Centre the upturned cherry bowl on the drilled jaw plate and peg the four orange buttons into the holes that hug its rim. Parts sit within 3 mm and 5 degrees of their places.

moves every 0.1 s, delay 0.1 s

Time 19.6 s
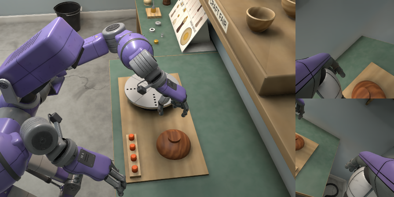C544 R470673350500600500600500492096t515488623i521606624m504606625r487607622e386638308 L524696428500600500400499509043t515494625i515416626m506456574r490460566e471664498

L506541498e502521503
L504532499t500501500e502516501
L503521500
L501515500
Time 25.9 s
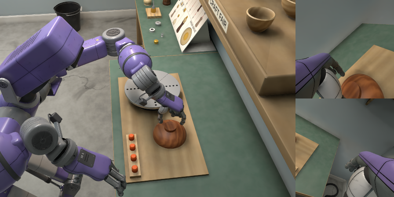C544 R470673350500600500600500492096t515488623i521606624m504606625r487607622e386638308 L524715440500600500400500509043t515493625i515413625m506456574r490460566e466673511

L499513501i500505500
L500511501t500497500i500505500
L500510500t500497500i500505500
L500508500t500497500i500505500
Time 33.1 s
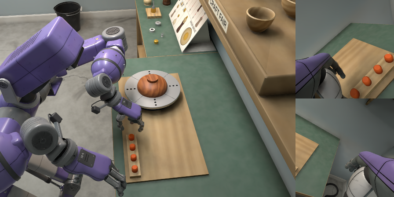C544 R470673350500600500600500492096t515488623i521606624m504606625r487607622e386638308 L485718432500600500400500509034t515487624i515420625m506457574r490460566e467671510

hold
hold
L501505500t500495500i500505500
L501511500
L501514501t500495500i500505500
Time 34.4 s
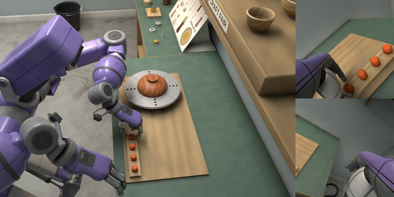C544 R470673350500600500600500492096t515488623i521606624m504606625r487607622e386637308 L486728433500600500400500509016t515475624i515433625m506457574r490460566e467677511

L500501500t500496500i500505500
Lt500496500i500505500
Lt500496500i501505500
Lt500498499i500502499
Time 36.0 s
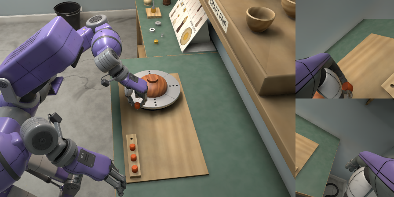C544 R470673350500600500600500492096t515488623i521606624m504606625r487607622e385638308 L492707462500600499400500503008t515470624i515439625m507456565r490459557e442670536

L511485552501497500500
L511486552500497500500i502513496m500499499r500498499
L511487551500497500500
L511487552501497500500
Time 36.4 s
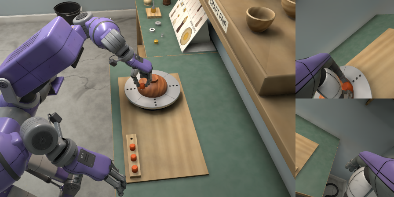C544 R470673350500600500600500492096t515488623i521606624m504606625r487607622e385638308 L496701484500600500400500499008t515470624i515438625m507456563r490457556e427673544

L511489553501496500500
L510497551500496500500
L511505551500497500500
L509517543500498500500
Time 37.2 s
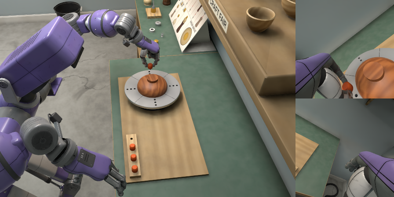C544 R470673350500600500600500492096t515488623i521606624m504606625r487607622e385638308 L503709517499600500400499492008t515470624i515438625m507455563r490456556e413677548

L500516501
L500510499
L500505499
L500502500
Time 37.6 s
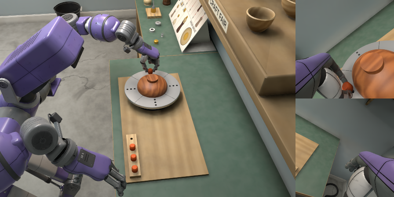C544 R470673350500600500600500492096t515488623i521606624m504606625r487607622e385638308 L503714517500600501400500492008t515470624i515438625m507455563r490456556e412677548

hold
hold
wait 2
L499501500
L499504500
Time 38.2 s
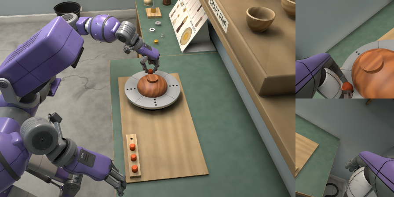C544 R470673350500600500600500492096t515488623i521606624m504606625r487607622e385638308 L503715517500600501400500492008t515470624i515438625m507455563r490456556e412677548

L500506500
L500506500
L500505500
hold
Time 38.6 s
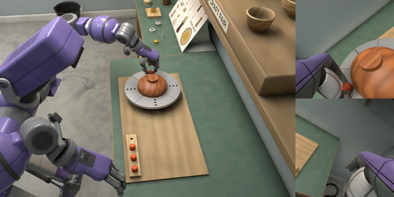C544 R470673350500600500600500492096t515488623i521606624m504606625r487607622e385638308 L503717517500600501400500492008t515470624i515438625m507455563r490456556e411678548

hold
hold
L500505500t502479493i504521492r500501501
L500508501t503473490i505526489
L500510501i505527489
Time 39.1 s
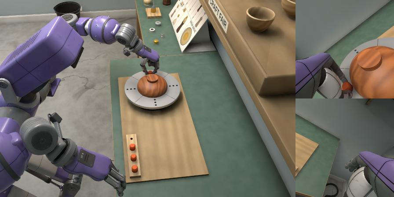C544 R470673350500600500600500492096t515488623i521606624m504606625r487607622e385638308 L503718517500600501400500492008t515470624i516439625m507455563r490457556e411678548

L500511501
Lr500499499
hold
L500504500
L499502500
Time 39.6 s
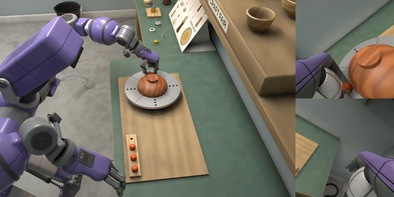C544 R470673350500600500600500492096t515488623i521606624m504606625r487607622e385638308 L503719517500600501400501492008t515470624i515439625m507455563r490456556e411678548

L500500500
L500498500499500500500
hold
hold
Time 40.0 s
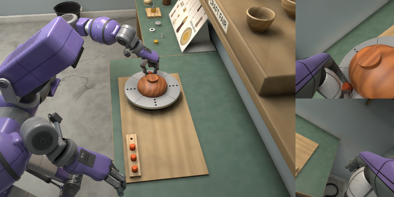C544 R470673350500600500600500492096t515488623i521606624m504606625r487607622e385638308 L503719517500600500400500492008t515470624i515439625m507455563r490456555e411678548

Lt503479493i504520492
L500500500t501493498i501507498
Lt500501500i500499500
L500499500t500501500i499499500
L500497500t500502500i500499500
L500493500t500502500i500498500
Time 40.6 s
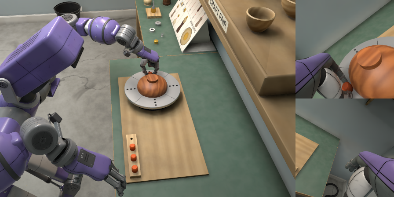C544 R470673350500600500600500492096t515488623i521606624m504606625r487607622e385638308 L503719517500600500400500492011t515472624i515437626m507455563r490456555e411678548

L499485500t500505500i500494500m500500502r500501502
L499478498t500506500i500492500m500501505r500501505
L498468490m500500506r500501505
L497463479t500502500m499500506r500501505
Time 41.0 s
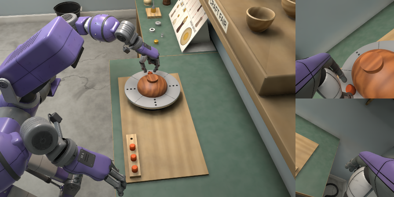C544 R470673350500600500600500492096t515488623i521606624m504606625r487607622e385638308 L503712517500600500400500492019t515477624i515430626m507456567r490458559e412677548

L494469463m499500506r500501505
Re501500500 L492482452r500501504e524491494
L491494446m500500502r500501503
L491502443m500500501
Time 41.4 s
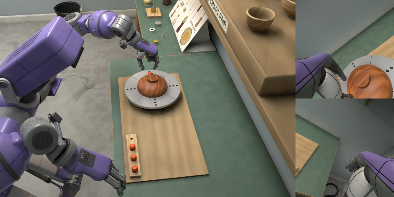C544 R470673350500600500600500492096t515488623i521606624m504606625r487607622e386638308 L500701501500600500400500492022t515478624i515428626m506456573r490459565e422674546

L491509443500500501500m500500501
L491509444
L490508443e541491478
L490508444e542490474
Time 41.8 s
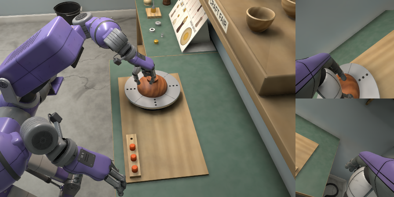C544 R470673350500600500600500492096t515488623i521606624m504606625r487607622e386638308 L497703480500600500400500492021t515478624i516428626m506456574r490459566e433672541

L491508444e544491469
L491509443e545490462
L491509444
L490509443
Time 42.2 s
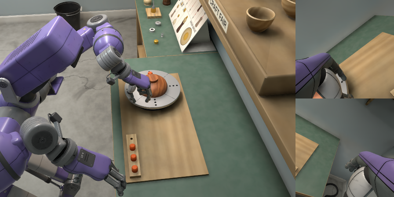C544 R470673350500600500600500492096t515488623i521606624m504606625r487607622e386638308 L492707454500600500400500492021t515478624i516428626m506456574r490459566e456667524

L490509443
L491511445e533498446
L492516452e525499451
L493519461
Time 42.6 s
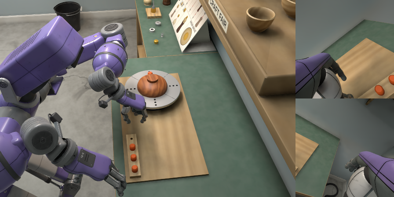C544 R470673350500600500600500492096t515488623i521606624m504606625r487607622e386638308 L489711433500600500400500492021t515478624i516428626m506456574r490459566e468666506

L495522473
L497522485
L499519493
L500513498
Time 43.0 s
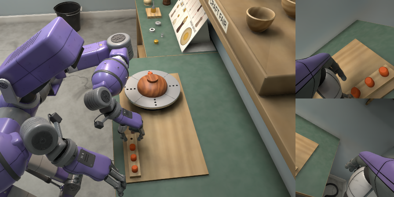C544 R470673350500600500600500492096t515488623i521606624m504606625r487607622e386638308 L487720421500600500400500492021t515478624i516428626m506456574r490459566e474671493

L500507500
hold
hold
L500506501t500497500i499504500
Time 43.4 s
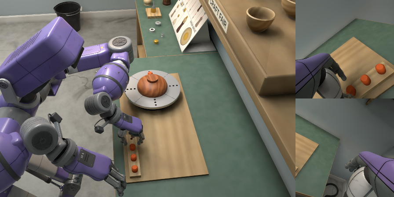C544 R470673350500600500600500492096t515488623i521606624m504606625r487607622e386638308 L487723420500600500400500492021t515478624i516428626m506456574r490459566e474672493

L501512501t500495500i499506500
L501514501i500506500
L501511501t500496500i500507499
L500506501t500496500i501507500
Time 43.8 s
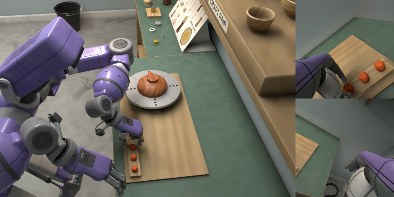C544 R470673350500600500600500492096t515488623i521606624m504606625r487607622e386638308 L487727421500600500400500492014t515474624i515433626m506456574r490459566e474674493

L500503501t500496500i500506500
Lt500501500i500501500
Lt500495499i500505498m500500499
Lt501489497i502510496m500500497r500500497
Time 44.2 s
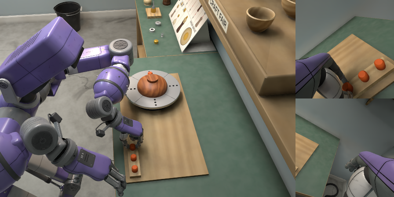C544 R470673350500600500600500492096t515488623i521606624m504606625r487607622e386638308 L487728421500600500400500492011t515472624i515438626m506456574r490459566e474675493

L500499500t501485496i502513496
L500494500i502512496m500500497r500500497
L500486501t501485496i502513496m500500497r500500497
L503479509t501486496m500500497e495484509
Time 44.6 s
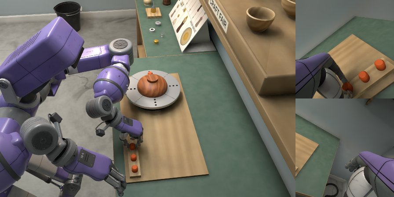C544 R470673350500600500600500492096t515488623i521606624m504606625r487607622e386638308 L487726421500600500400500492009t515471624i516439625m506456570r490459562e474674494

L508475519m500500497r500500497
L513476533
L516481543m500500497r500499497
L518485547
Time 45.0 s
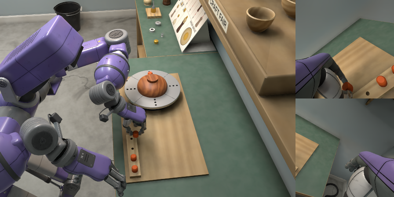C544 R470673350500600500600500492096t515488623i521606624m504606625r487607622e386637308 L491717431500600500400500492008t515470624i516439625m506456567r490459559e470669502

L518488548m500500497r500499498
Re500500501 L518489549e468500542
L519489549m500499498r500499499e467499538
L519489549
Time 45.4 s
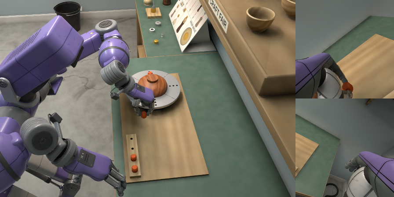C544 R470673350500600500600500492096t515488623i521606624m504606625r487607622e385638308 L499712453500600500400500492009t515470624i516439625m506455564r490458556e455669525

L518490548
L517493545
L515498540
L512505531
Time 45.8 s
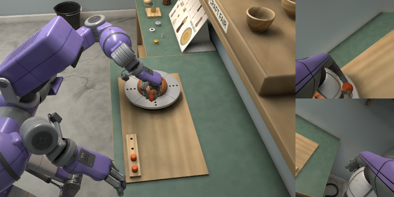C544 R470673350500600500600500492096t515488623i521606624m504606625r487607622e385638308 L505709470500600500400500492009t515470624i516439625m506455563r490457556e446671533

L508511522
L504514512
L501513504
L500509499
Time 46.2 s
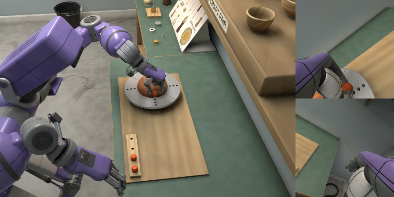C544 R470673350500600500600500492096t515488623i521606624m504606625r487607622e385638308 L508713478500600500400500492009t515470624i516439625m506455563r490457556e440674537

L500505499
hold
L500501500
hold
hold
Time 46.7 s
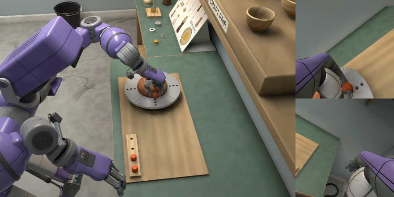C544 R470673350500600500600500492096t515488623i521606624m504606625r487607622e385638308 L508715478500600500400500492009t515470624i516439625m506455563r490457556e440675538

hold
L500501501
L500504501
L499506500
L499506499
L500505500
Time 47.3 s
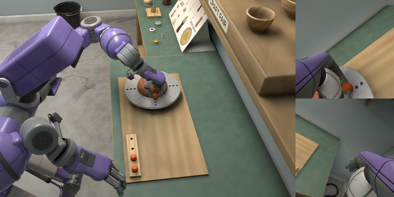C544 R470673350500600500600500492096t515488623i521606624m504606625r487607622e385638308 L508717478500600500400500492009t515470624i516439625m506455563r490457556e440675538

hold
hold
hold
L500505500t503479493i504521492
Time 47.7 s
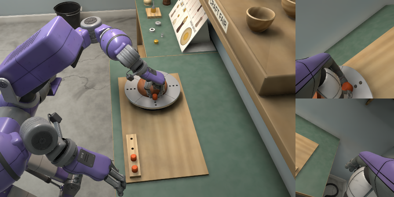C544 R470673350500600500600500492096t515488623i521606624m504606625r487607622e385638308 L508717478500600500400500492009t515470624i516439625m506455563r490457556e440675538

L500509500t504474490i505526489
L500511500t504473490i504526488e500499500
L500511501i504527488
L500508501
